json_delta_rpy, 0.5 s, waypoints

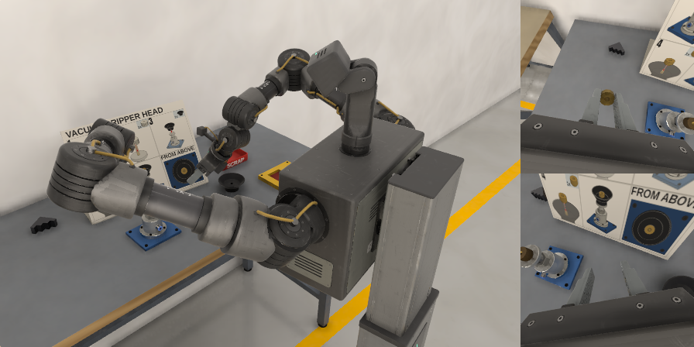R 603 -52 125, 61 22 -76, 33 -94 -1, 46. L 646 328 220, 64 8 -76, -10 -98 -18, 22. Base. Camera -357 896 968, 51 -68 -53, -80 -60 0

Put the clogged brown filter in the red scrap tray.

{"right": {"position": {"x": 15.2, "y": 166.3, "z": 35.4}, "rotation": {"roll": 0.7, "pitch": -1.5, "yaw": 13.2}}, "left": {"position": {"x": -0.1, "y": 0.0, "z": 0.1}, "grip": 0.12}}
